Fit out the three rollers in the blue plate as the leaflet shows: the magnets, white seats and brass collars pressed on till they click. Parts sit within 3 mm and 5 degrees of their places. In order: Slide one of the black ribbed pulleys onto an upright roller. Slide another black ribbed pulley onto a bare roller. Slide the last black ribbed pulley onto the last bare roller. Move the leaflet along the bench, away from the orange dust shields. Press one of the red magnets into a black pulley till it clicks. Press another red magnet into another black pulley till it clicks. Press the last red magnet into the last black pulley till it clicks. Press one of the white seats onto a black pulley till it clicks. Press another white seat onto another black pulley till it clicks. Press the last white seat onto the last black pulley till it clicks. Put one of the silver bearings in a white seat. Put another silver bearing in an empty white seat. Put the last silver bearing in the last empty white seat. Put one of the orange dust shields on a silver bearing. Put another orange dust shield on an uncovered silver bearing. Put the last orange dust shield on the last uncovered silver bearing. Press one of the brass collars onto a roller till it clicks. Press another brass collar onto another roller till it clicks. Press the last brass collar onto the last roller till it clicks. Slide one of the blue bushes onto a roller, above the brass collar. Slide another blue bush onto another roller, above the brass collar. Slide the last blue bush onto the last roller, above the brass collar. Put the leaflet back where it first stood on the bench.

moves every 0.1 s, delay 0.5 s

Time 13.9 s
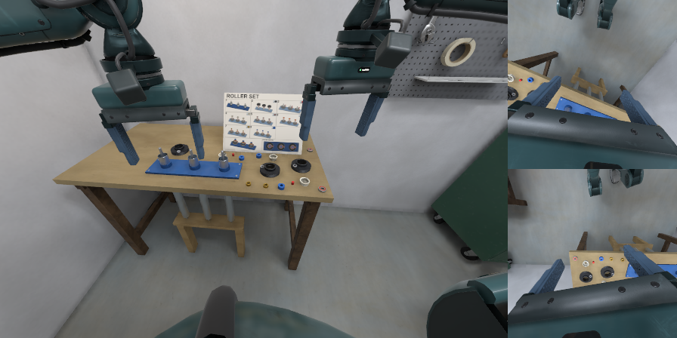C538 R540539326500600500401500484110e601498287 L459546317500600500401500484110e397505277

hold
B503500500
B510501501
B520503503
B530505505
B540506506
B549507507
B556509508
B561510510
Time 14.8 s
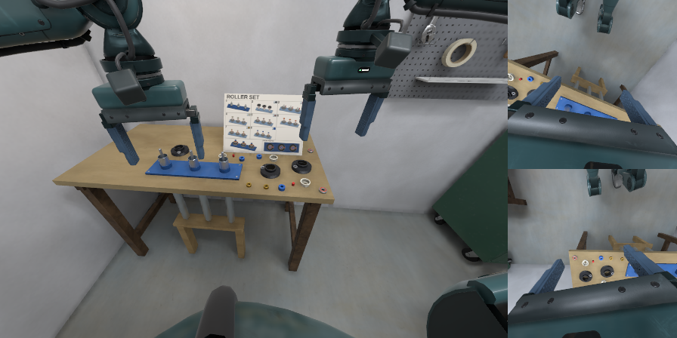C538 R540539326500600500401500484110e601498288 L459546317500600500401500484110e397505277

B565510510
B569510510
B570511510
B570511511
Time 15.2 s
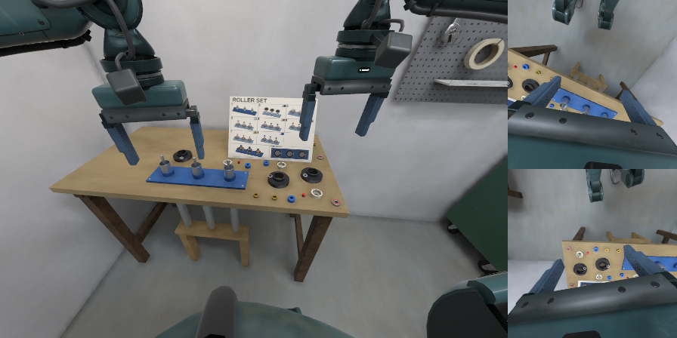C538 R540539326500600500401500484110e601498287 L459546317500600500401500484110e397505277

B568511511
B565510510
B560509509
B554508508
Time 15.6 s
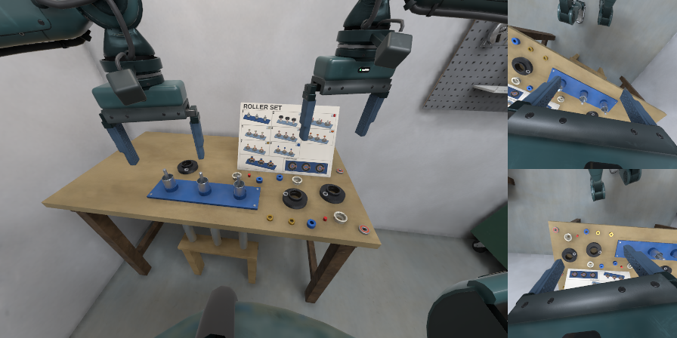C538 R540540326500600500401500484110e603498283 L459546317500600500401500484110e399505273

B547507507
B539506506
B529505504
B519503503
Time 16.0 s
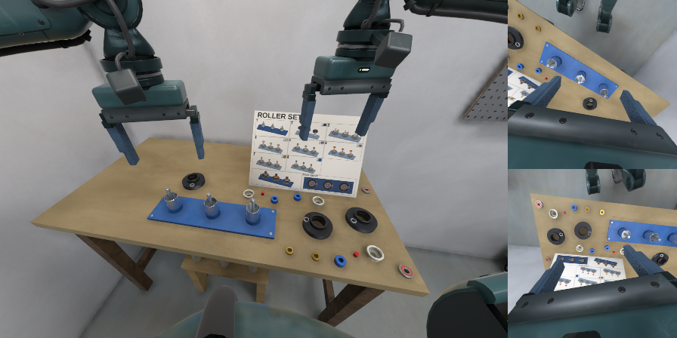C538 R540540326500600500401500484110e601498287 L459546317500600500401500484110e398505276

B509501501
hold
hold
hold
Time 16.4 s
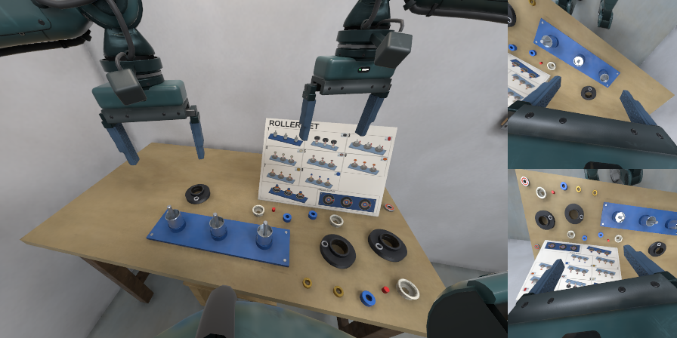C538 R540540326500600500401500484110e601498287 L459547317500600500401500484110e398505276

hold
hold
hold
L499495503500499500500
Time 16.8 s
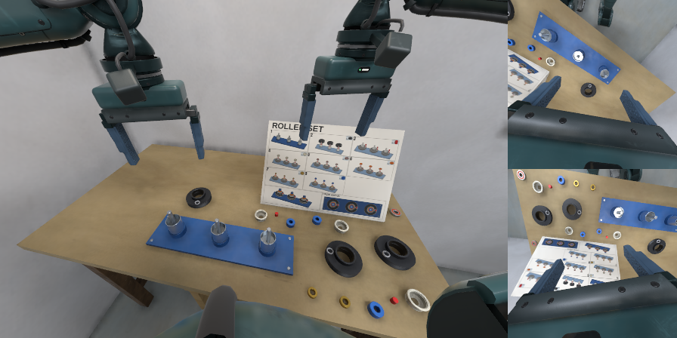C538 R540539326500600500401500484110e601498287 L459546317500600500401500484110e397505277

L498490507499497500500
L496489517498492500500
L494491526496488499500
L491496534495485499500
L490501538495483498500
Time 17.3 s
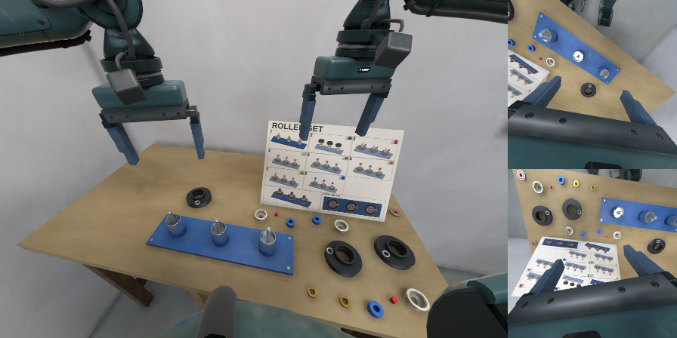C538 R540539326500600500401500484110e601498287 L459546318500600500401500484110e398505277

L489508539496482498500
L490515539496482498500
L490524538496483498500e517513517
L490533537496483498500
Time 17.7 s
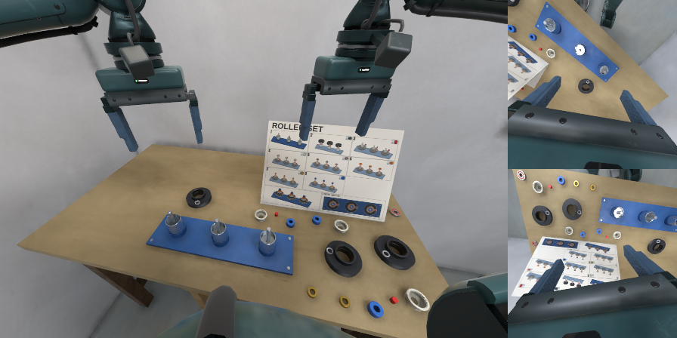C538 R540539326500600500401500484110e601498287 L456542327502600495405500469110e402505280

L491541533497485498500
L493547527498488498500
L495551522499491498500
L496552517499492498500
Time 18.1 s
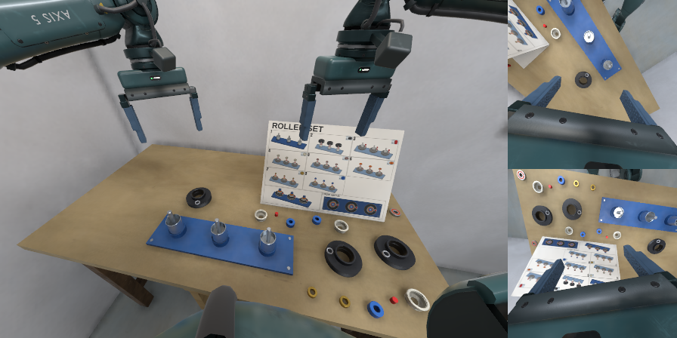C538 R540539326500600500401500484110e601498287 L452549345508599488418500443110e410509287

L496553513499494499500
L497554510500495499500
L498554508500496499500
L498553506500497499500
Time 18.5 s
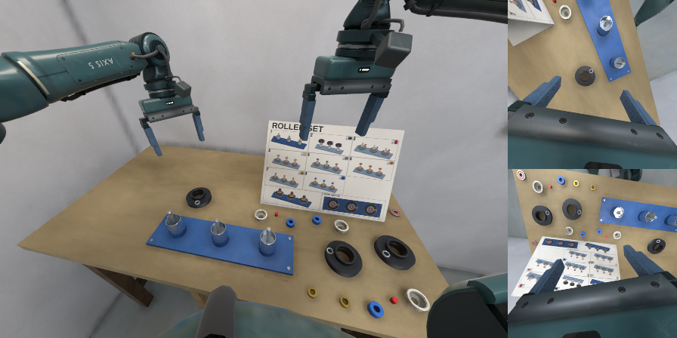C538 R540539326500600500401500484110e601498287 L449566355512598486427500431110e414520294

L499549504e504522504
L500544503500499500500
L500535502
L500529500
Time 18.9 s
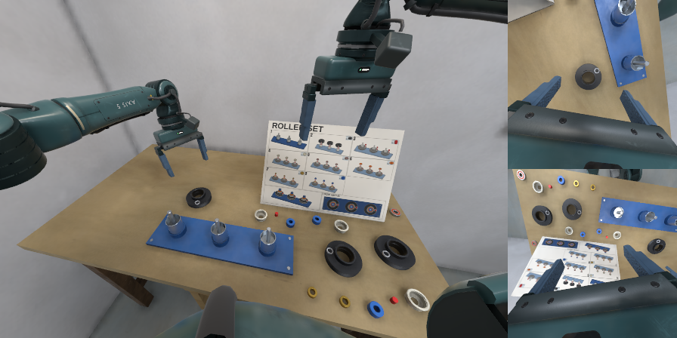C538 R540539326500600500401500484110e601498287 L448589360515598486433500426110e414532297

L499520500
L500514500
hold
L500502501
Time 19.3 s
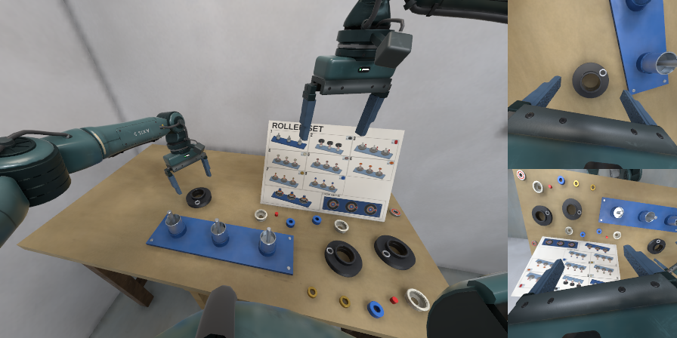C538 R540539326500600500401500484110e601498287 L448607361516598486434500425110e417541298

hold
hold
L501502499
L501504499
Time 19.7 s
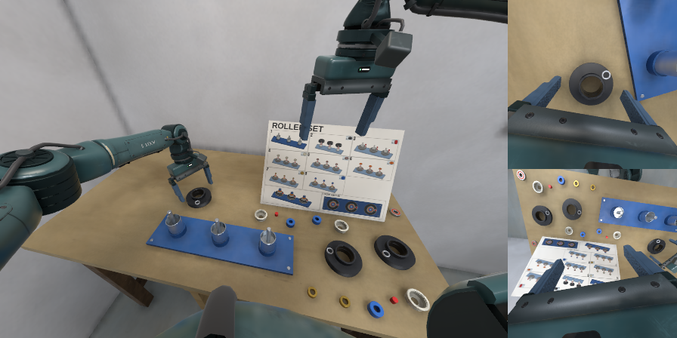C538 R540539326500600500401500484110e601498287 L447614361516598486434500425110e417544299

L501507499
L500510499
L500512499
L500512500
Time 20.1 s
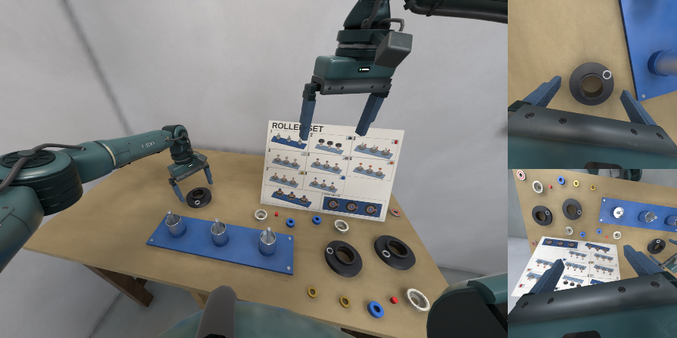C538 R540539326500600500401500484110e601498287 L448614361516598486434500425110e418545299

L501510501
L500509500
L500506500
L499504500
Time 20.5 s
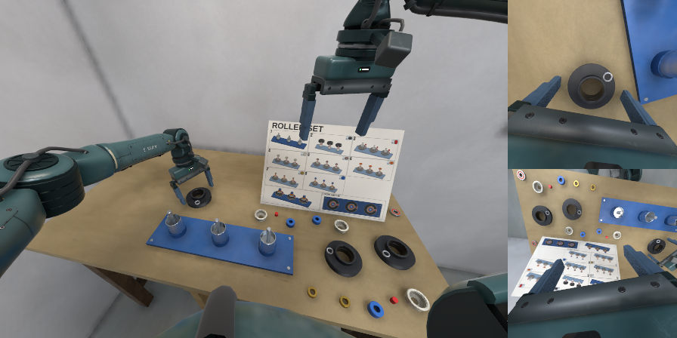C538 R540539326500600500401500484110e601498287 L448617361516598486434500425110e418547299

hold
hold
L500500500500500500460
L500500500500500500460
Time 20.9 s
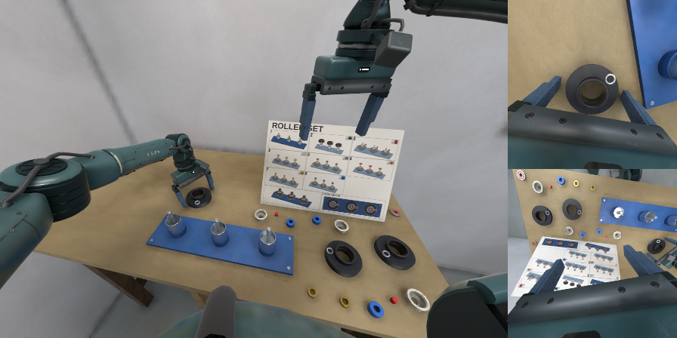C538 R540539326500600500401500484110e601498287 L448621361516598486434500425110e419549299

L500500500500500500460
L500500500500500500460
L500500500500500500490
L500500500500500500490
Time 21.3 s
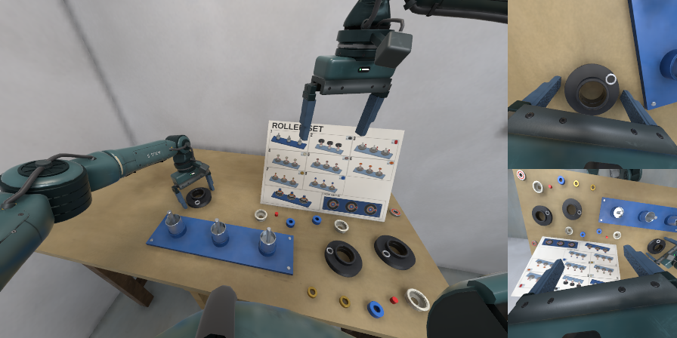C538 R540539326500600500401500484110e601498287 L448622361516598486434500425107e419549299

L500500500500500500490
hold
hold
hold
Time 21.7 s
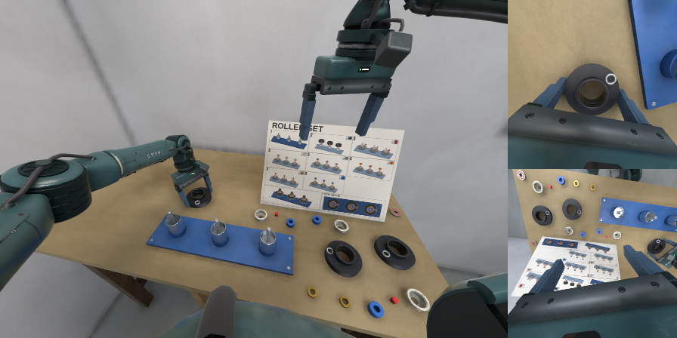C538 R540539326500600500401500484110e601498287 L448622361516598486434500425091e419549299

hold
L500494500
L500486500
L500474498501498500500
L500464495500496500500
L498456489500492499500
L497454483500488499500
L495461477500485500500e468469482
L495471474499483500500
L495481473499482499500
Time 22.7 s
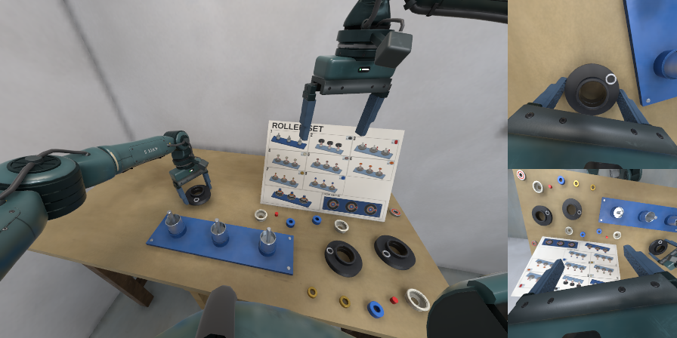C538 R540539326500600500401500484110e601498287 L448614360516598487436500423091e415543298

L495486474499481499500
L495490474499482500500
L496493474499482500500
L496496474500482500500
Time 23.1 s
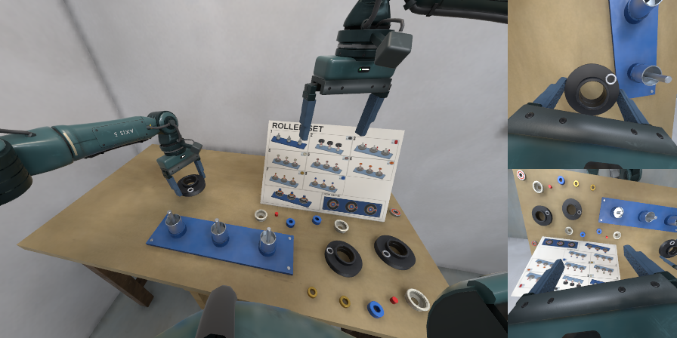C538 R540539326500600500401500484110e601498287 L446597353518598491450501413091e402531291

L495498473500482499500
L495500474500482499500
L496503475499483500500
L497508479499485500500
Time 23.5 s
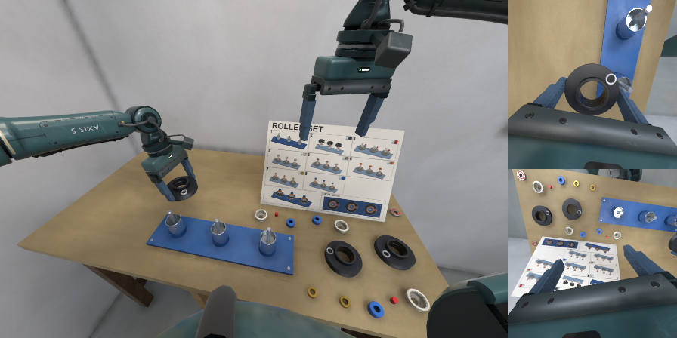C538 R540540326500600500401500484110e601498287 L444592342520598495475500403091e391527282

L497514483499488500500
L498519490500493500500e495502494
L499521496
L500516500
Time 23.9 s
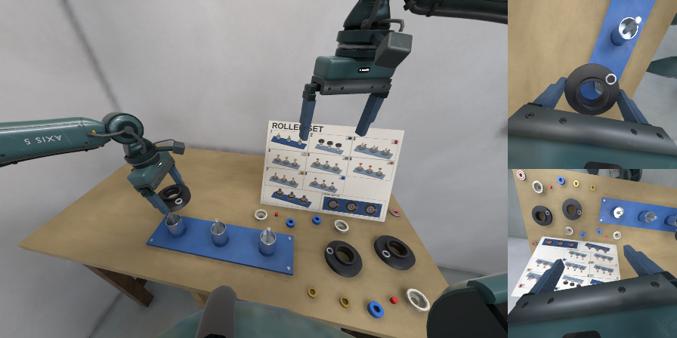C538 R540539326500600500401500484110e601498287 L442592331522598501501501400091e383525273

L500511500
hold
hold
hold
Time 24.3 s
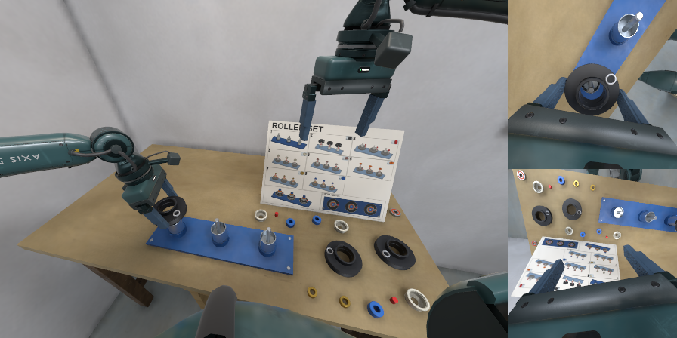C538 R540539326500600500401500484110e601498287 L441598325521598504515500401091e381526270

L500501501
L499502502
L499504501
L500505500
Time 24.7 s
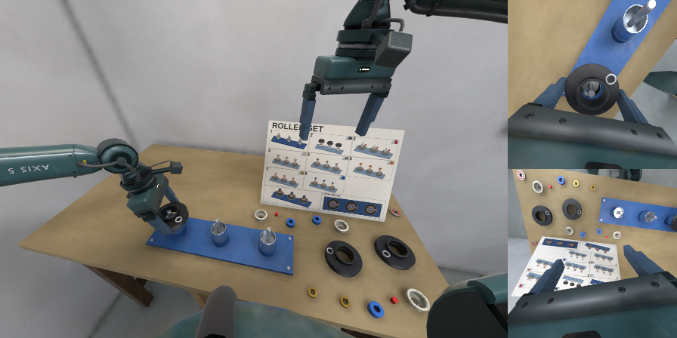C538 R540539326500600500401500484110e601498287 L441602325521598504515500401091e381528270

L500506500
L500507500
L500508500500499500500
L500509500500498500500
L500508501500494500500
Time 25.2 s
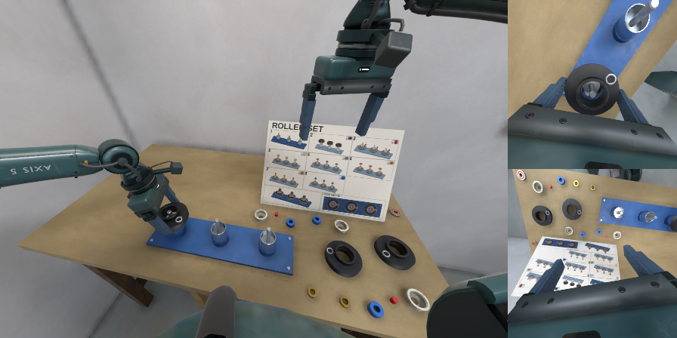C538 R540539326500600500401500484110e601498287 L441603326521598504515500401091e381528271

L500506501500490500500
L500504500500487500500
L500503500500486500500
L500503500500487499500
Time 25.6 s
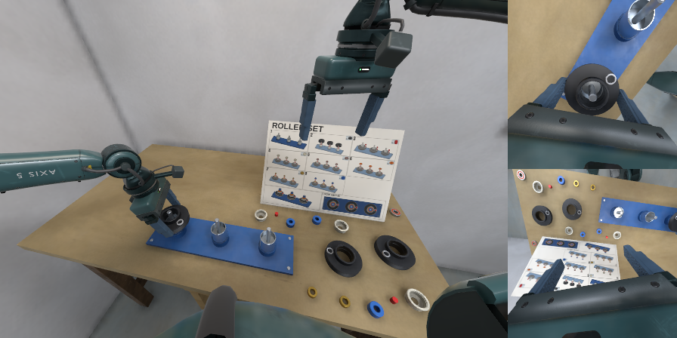C538 R540539326500600500401500484110e601498287 L441606326521598504516500401091e381530271

L500503501500488500500
L500504500500490500500
L500503500500493500500
hold
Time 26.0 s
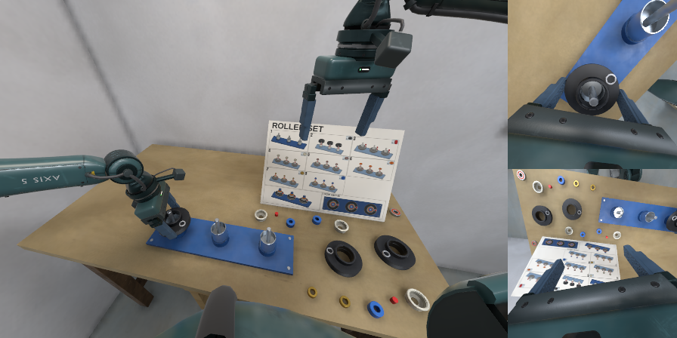C538 R540539326500600500401500484110e601498287 L441609326520598507530500405091e381530271

L500500500500499500500
hold
hold
L500503500
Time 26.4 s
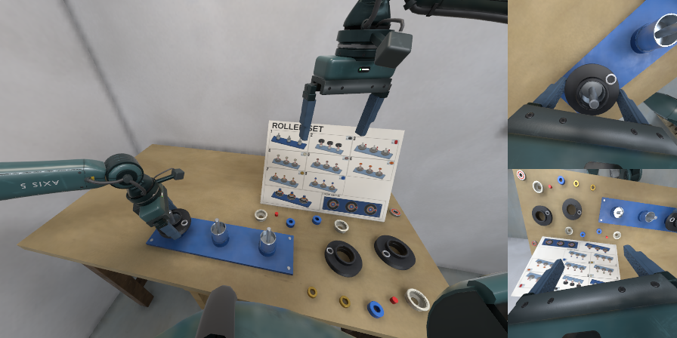C538 R540539326500600500401500484110e601498287 L441611326519598510545500411091e381530271

L500507500
L500508500
L500507500
hold
L500502500500500500513
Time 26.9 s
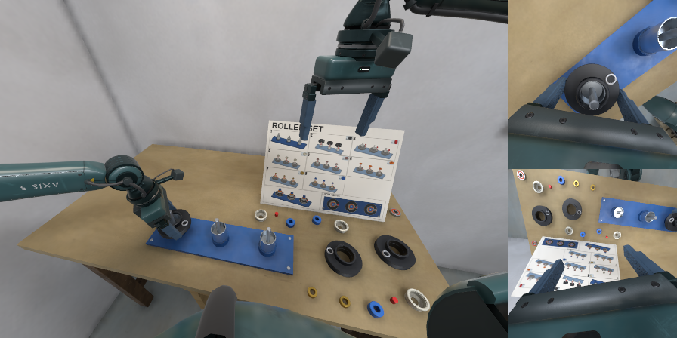C538 R540539326500600500401500484110e601498287 L441611326519598510547500412091e381531271

hold
hold
hold
hold
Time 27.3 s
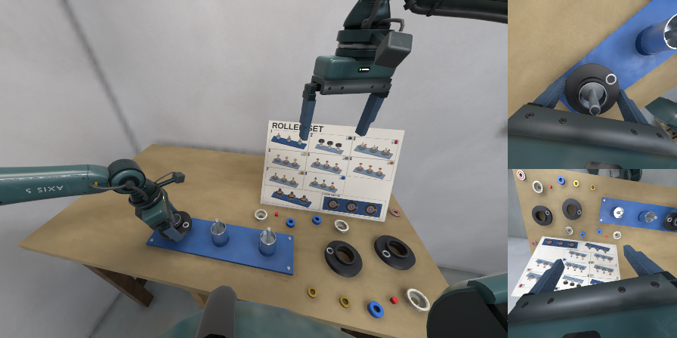C538 R540539326500600500401500484110e601498287 L441614326519598510547500412091e381532272

hold
R502496499500502500500 L500494500e500494499
R505492499499505500500 L500487500
R510491498499509500500 L500474500
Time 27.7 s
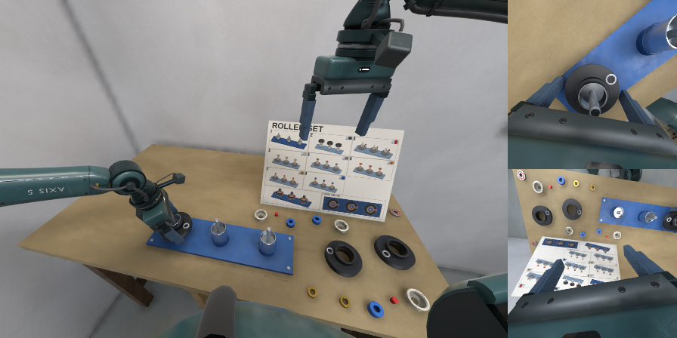C538 R540539326500600500401500484110e601498287 L441614326519598510547500412104e381532272

R514493497498513500500 L499464500500500500460
R517494495498517500500 L499455502500500500460
R518495495497519500500 L497453505500500500460
R519497495497519500500 L491457516500500500460e502484496
R520499495497519500500 L484465527500500499460e505488502
R520500495498519500500 L478475537500500499460
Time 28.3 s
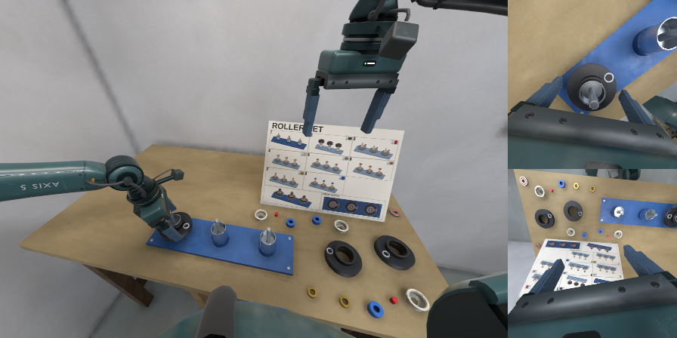C538 R543537326500600499400500493110e603498285 L441607326519598510547500412103e380528270

R519500495498519501500 L475483543501500498465
R519500495498519501500e512506487 L474491546
R519501495497519501500 L473495546501500499500
R520501495497519501500 L472498545501499499500
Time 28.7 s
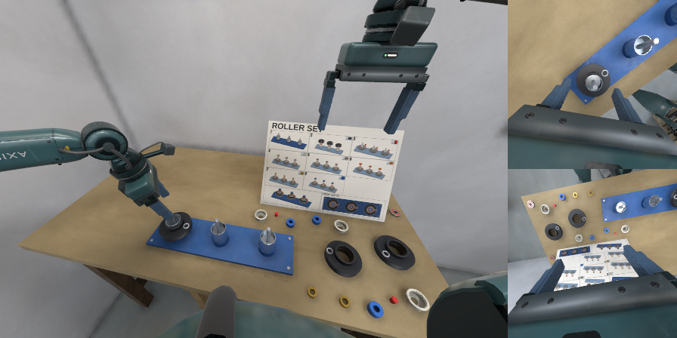C538 R550535324499600495402500520110e608500282 L438588331519598511547500412067e381522268

R520502495498519501500 L473501544501499499500
R519504495498519501500 L477506540501500499500
R519505495498519502500e515519492 L481510534502500499500
R520506495498519502500e515521492 L485515525
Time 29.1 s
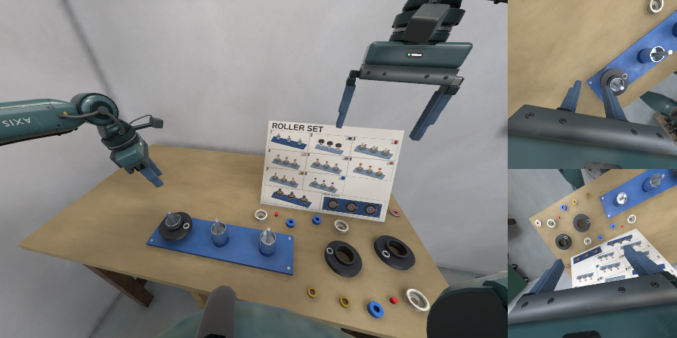C538 R558535321496600493411500546110e613503276 L428582348522597511547500412031e386523275

R520507495499519502500 L490517516
R519509495499519502500 L495515508
R519510495498519502500e512524491 L498510504
R520512495498519502500e512527491 L499505502
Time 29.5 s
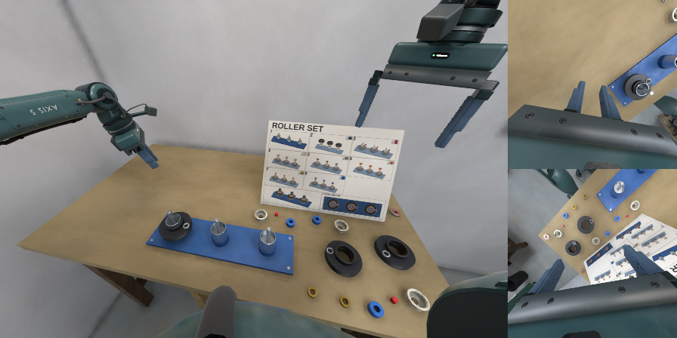C538 R566536319492599491427500569110e619509273 L418583365524596512547499412028e395529285

R520514495499519502500e511528490
R519516495499519502500e511530488 L500500500500500500500
R519518494499518502500
R520522495499519502500 L500500500
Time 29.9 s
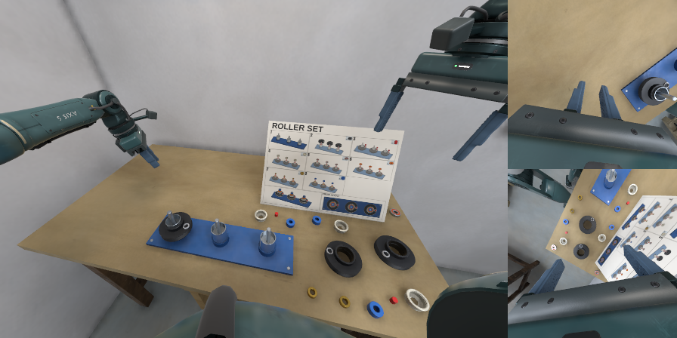C538 R574540317486599492449499586110e625519268 L414589371524596513547500412028e399533289

R520526495500519502500
R520531495500519503500
R519536495500519503500
R519543495500518502500
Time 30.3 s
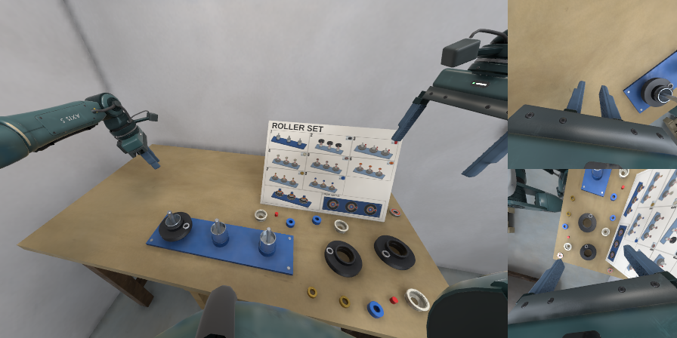C538 R582546315481598495475500597110e629531263 L414590371524596513547500412028e399533289

R518549496500517502500e501530465
R515554497500515502500e499524464
R513555497500512501500e498519465
R510556497501509501500e495518472
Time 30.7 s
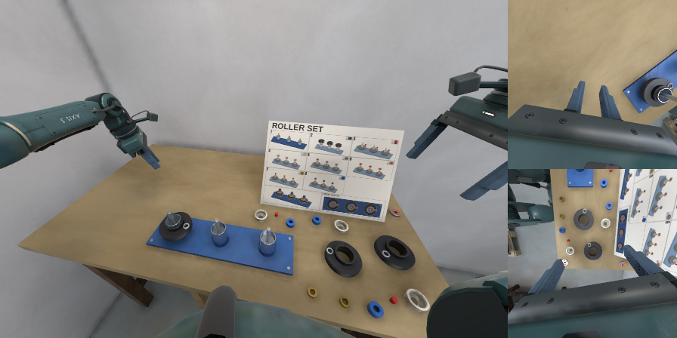C538 R590558312476597501502500600110e632546254 L414590371524596513547500412028e399533289

R508555498501507500500e495515475
R506551499501505500500e495512482
R504547499500503500500e497507487
R502539499500502500500e498505491
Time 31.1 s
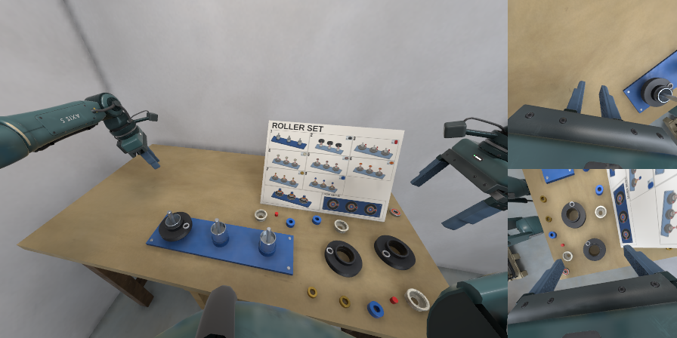C538 R597579311474596506526501597110e632557241 L414589371524596513547500412028e399533289

R501531499e499502494
R501521500e499502497
R501515500
R500508500
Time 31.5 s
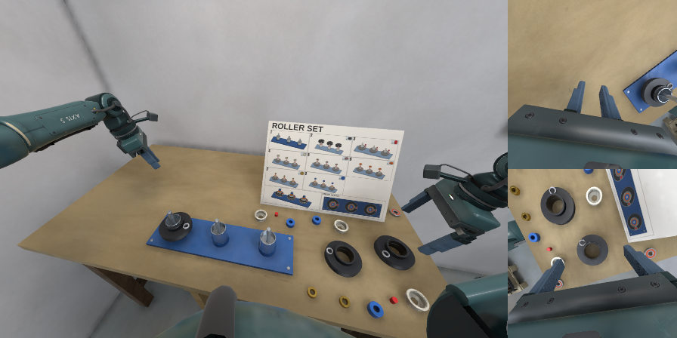C538 R600601310474596509534500594110e630562233 L414590371524596513547500412028e399533289

hold
hold
hold
R498501499
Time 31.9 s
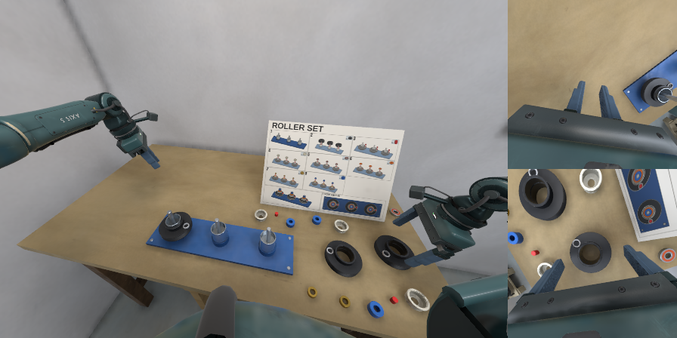C538 R600613310474596510535500594110e629562231 L414589371524596513547500412028e399533289

R497504498
R496507497
R497509497e501496498
R498511499e502493499
R500512500e502493501
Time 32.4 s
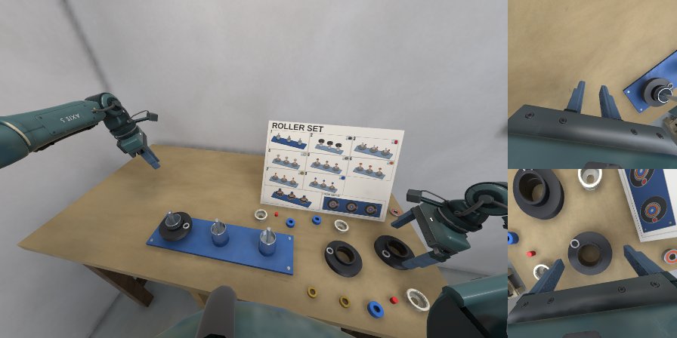C538 R600614310475596510535500594110e629562231 L414589371524596513547500412028e399533289

R500511500e502493501
R500509500e502493501
R500505500e502492502
R500503500e502493501
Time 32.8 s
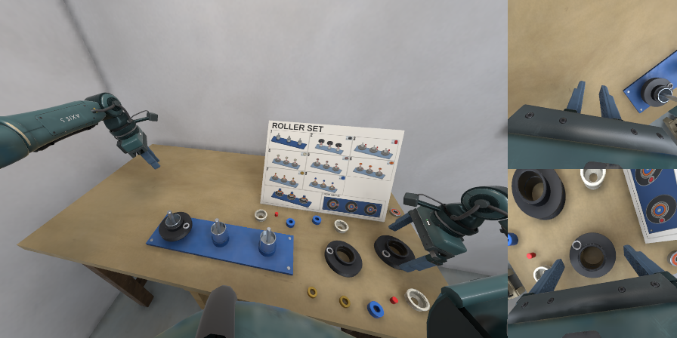C538 R599617308475596510535500594110e630561231 L414589371524596513547500412028e399533289

hold
hold
hold
R500500500500501500460
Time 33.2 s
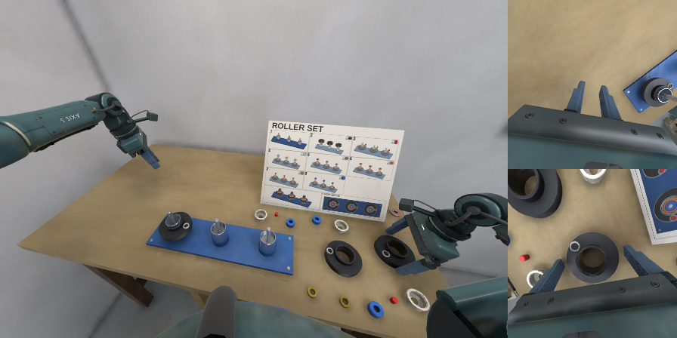C538 R599621309475596510535500594110e630558231 L414590371524596513547500412028e399533289

R500500500500501500460
R500500500500500500460
R500500500500499500460
R500500500500500500460
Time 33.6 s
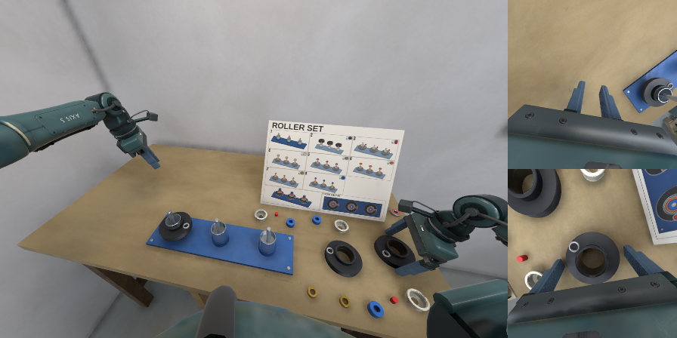C538 R599622308475596510535500594110e631557232 L414589371524596513547500412028e399533289

R500500500500500500490
R500500500500500500490
R500500500500500500490
hold
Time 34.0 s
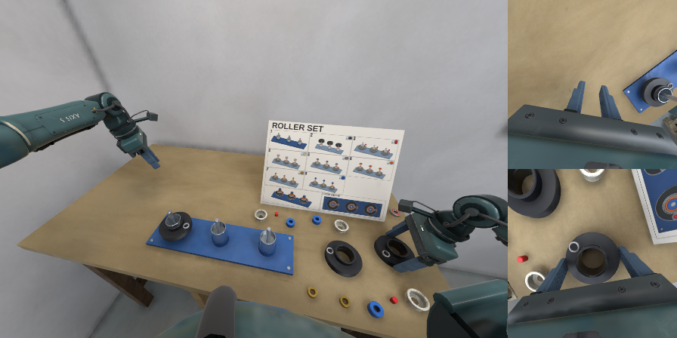C538 R599622308475596510536500593091e631557231 L414589371524596513547500412028e399533289

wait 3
R500494500e501494501
R498486500500499500500e502490500
R492473501500496500500e502492502
R484464501500492500500e501496508
R475463502500487500500e502496515
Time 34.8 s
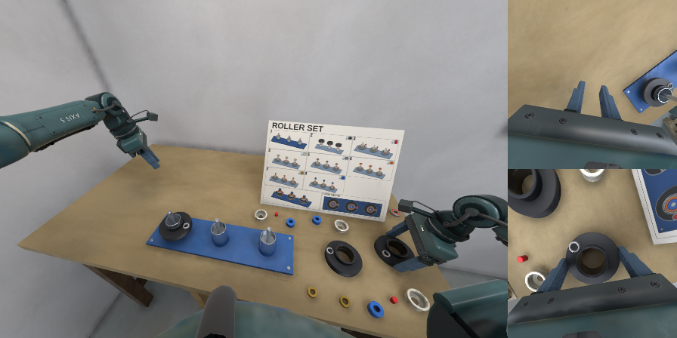C538 R599622308475596510536500593091e631557231 L414589371524596513547500412028e399533289

R467468502499483501500e504492522
R463474502499481501500e503490530
R463480502500480500500
R463485502500480500500
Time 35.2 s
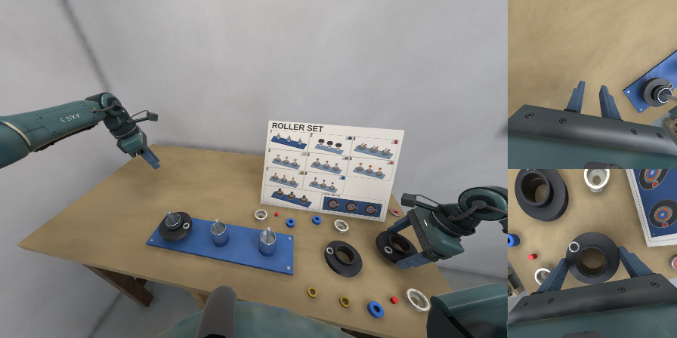C538 R596612309474596509531500595091e631554233 L414590371524596513547500412028e399533289

R463487502500481501500
R463489502500481501500
R464491502500481500500
R463492502500481500500
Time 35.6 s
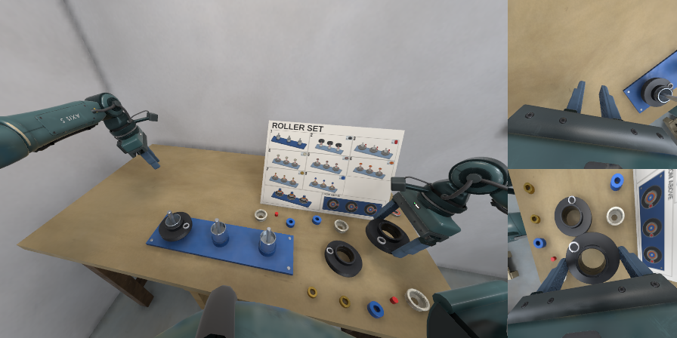C538 R582601310473596501505500600091e633550244 L414589371524596513547500412028e399533289

R463493502500481501500
R463494502500481501500
R464495503500481501500e481478540
R463495502500481500500
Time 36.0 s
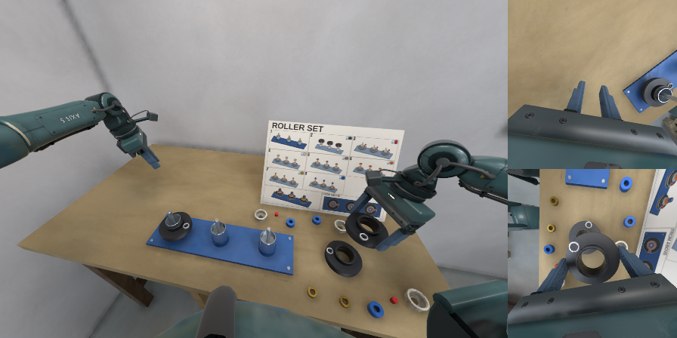C538 R567596311474596494477500597091e631542259 L414589371524596513547500412028e399533289

R463495502500481500500
R463497502500481501500
R464497502500481501500
R464497501500481500500e468487533
